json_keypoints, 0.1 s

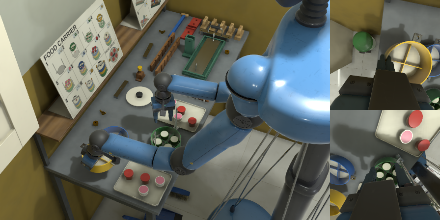R 512 -34 932, 1 0 -100, -73 -69 0, 54. L 626 331 926, 34 4 -94, 11 -99 -1, 6. Base. Camera -142 965 2315, 36 -56 -74, -84 -54 0
{"right": {"points": [511.2, -34.2, 1051.6, 538.9, -9.0, 931.7, 485.0, -60.0, 931.5]}, "left": {"points": [585.0, 325.9, 1038.6, 627.4, 318.3, 925.9, 624.6, 343.9, 926.0]}, "base": [0.0, 0.0, 0.000]}

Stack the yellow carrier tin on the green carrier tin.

{"right": {"points": [541.8, -69.3, 1054.2, 569.1, -44.3, 934.2, 515.2, -95.4, 934.2]}, "left": {"points": [584.0, 305.2, 1048.0, 625.2, 293.0, 935.5, 626.2, 313.1, 935.5]}, "base": [0.0, 0.1, 0.000]}
